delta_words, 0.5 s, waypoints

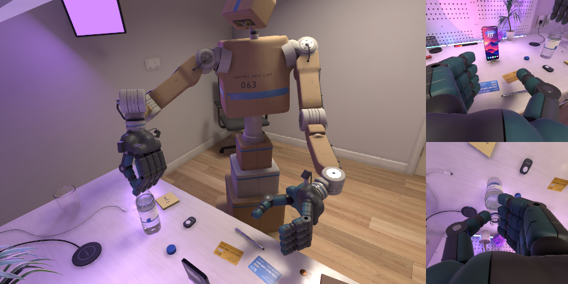R -268 433 612, -4 97 -24, 93 -5 -37, 15, tips 0 -28 180, 43 12 184, 14 12 184, -14 12 184, -43 12 184. L 136 526 489, -85 17 -50, -50 0 86, 92, tips 0 60 180, 43 -57 184, 14 -57 184, -14 -57 184, -43 -57 184. Camera 639, -3 44 90, 100 8 0

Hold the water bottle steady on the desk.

R right 5 up 17 near 5 tipaway 0 close 15t500521493i500491497m500491497r500492497l500491497 L right 0 open 1t500501500i500500500m500500500r500500500l500500500
